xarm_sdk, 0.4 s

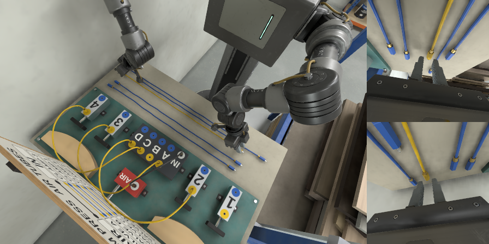R 462 -422 35, 1 -62 -79, 100 2 0, 21. L 451 265 34, -1 53 -85, -100 -1 1, 21. Base. Camera 809 159 768, -37 -20 -91, -59 80 7
right.set_servo_cartesian([462.4, -422.2, 34.7, -179.8, 38.2, 91.4])
right.set_gripper_position(160)
left.set_servo_cartesian([451.0, 265.3, 34.1, 179.4, 31.8, -89.8])
left.set_gripper_position(160)
base.move(0.0, 0.0, 0.0)

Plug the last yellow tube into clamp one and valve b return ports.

right.set_servo_cartesian([461.1, -422.1, 14.0, -180.0, 38.1, 91.1])
left.set_servo_cartesian([450.2, 264.4, 14.7, 180.0, 31.8, -89.5])
base.move(-0.1, 0.0, 0.0)
